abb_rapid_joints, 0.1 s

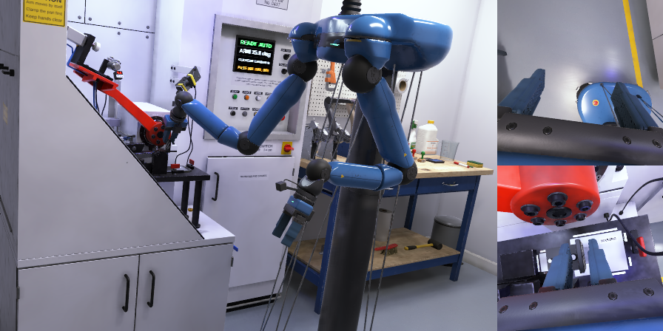R joints 34 23 98 -22 -95 -145, 499 -595 1090, 14 -54 -83, -97 -25 0, 25. L joints 7 -43 139 0 -70 165, 273 241 965, 42 6 -90, -12 -99 -12, 94. Torso joints 799. Base. Camera 823 1468 1457, -32 -92 -21, -95 30 11
T_ROB_R: MoveAbsJ [33.7,23.1,98.2,-21.8,-94.6,-145.0], vmax, fine, tool0;
T_ROB_R: g_MoveTo 25.2;
T_ROB_L: MoveAbsJ [7.2,-43.1,138.7,-0.4,-70.2,164.6], vmax, fine, tool0;
T_ROB_L: g_MoveTo 94.0;
Set_torso [798.7];
Set_base [0.0,0.0,0.0];

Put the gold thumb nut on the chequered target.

T_ROB_R: MoveAbsJ [32.7,22.8,101.6,-22.5,-97.8,-145.1], vmax, fine, tool0;
T_ROB_R: g_MoveTo 52.2;
T_ROB_L: MoveAbsJ [7.5,-43.2,138.7,-0.3,-70.2,164.3], vmax, fine, tool0;
Set_base [-0.1,-0.1,0.0];
